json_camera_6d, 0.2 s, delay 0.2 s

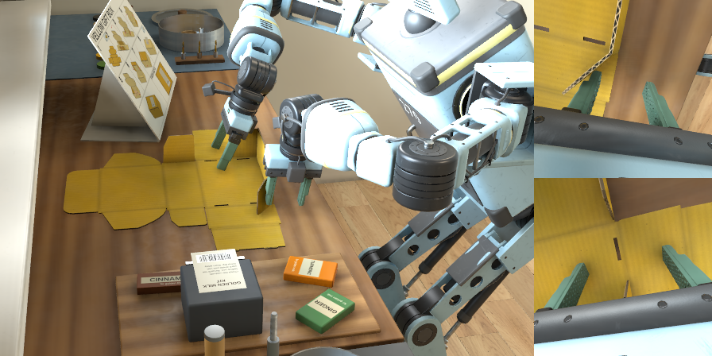R -110 -56 1775, -42 83 37, -17 -48 86, 99. L 38 41 1566, -15 78 61, 98 3 21, 56. Base. Camera 823, 2 -88 -48
{"right": {"position": [-0.110, -0.056, 1.775], "rotation": [-0.891, -0.297, -0.343, -0.173, -0.477, 0.862], "gripper": 0.099}, "left": {"position": [0.038, 0.041, 1.566], "rotation": [-0.144, -0.630, 0.763, 0.978, 0.026, 0.206], "gripper": 0.056}, "base": [0.000, 0.000, 0.000]}

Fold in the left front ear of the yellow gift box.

{"right": {"position": [-0.109, -0.042, 1.783], "rotation": [-0.893, -0.293, -0.342, -0.171, -0.482, 0.859], "gripper": 0.100}, "left": {"position": [0.003, 0.020, 1.600], "rotation": [-0.147, -0.640, 0.754, 0.986, -0.032, 0.165], "gripper": 0.033}, "base": [0.000, 0.000, 0.000]}
